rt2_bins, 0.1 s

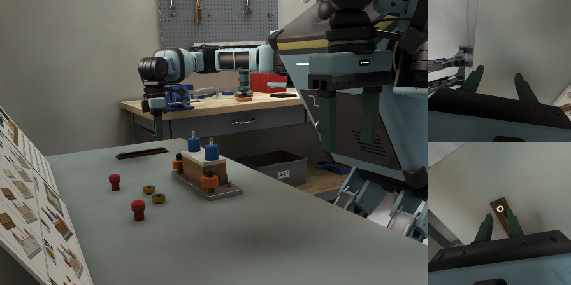R 475 -396 56, 0 0 -100, 22 98 0, 30. L 444 373 167, 0 0 -100, 100 -1 0, 65. Base. Camera 864 785 290, -43 -88 -21, -89 45 -5

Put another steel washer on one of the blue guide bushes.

0 128 128 126 128 128 128 186 128 128 128 128 128 128 104 128 128 128
